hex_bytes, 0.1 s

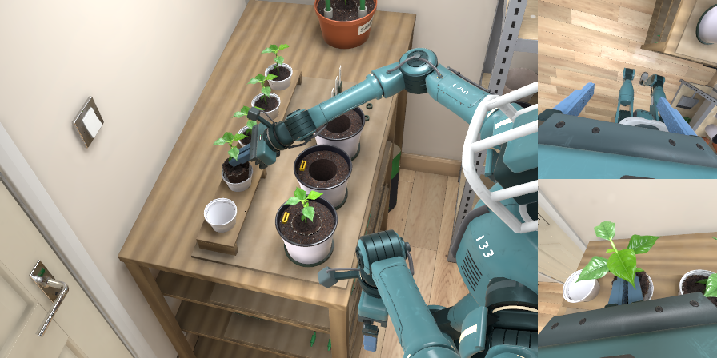R -210 1121 971, -83 55 4, 5 0 100, 5. L 85 985 467, 0 100 0, 29 0 96, 110. Base. Camera 2111, -9 78 62, 99 11 0

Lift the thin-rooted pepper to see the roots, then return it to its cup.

8188067F5800800800F04800800800800800800000800800800
